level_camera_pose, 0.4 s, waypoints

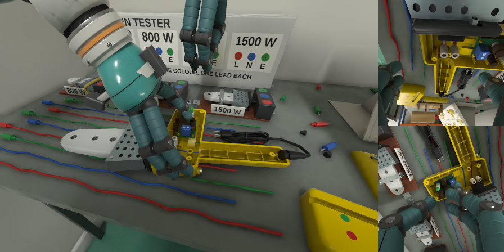R 28 73 268, -4 100 2, -48 0 -88, 13, tips 0 -16 146, 12 14 147, -12 14 147. L -10 169 176, 51 86 -1, 8 -3 100, 109, tips 0 64 146, 12 -62 147, -12 -63 147. Base. Head 14 40. Camera 246, 0 64 77, 100 0 0
R507518317496600502452500412013t500500500i500500500m500500500 L498542294551586499508497600109t500500500i500500500m500500500 B500500500 E500500

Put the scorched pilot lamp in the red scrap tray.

R501519320486599504421491440012 L497542294551586499508497600109
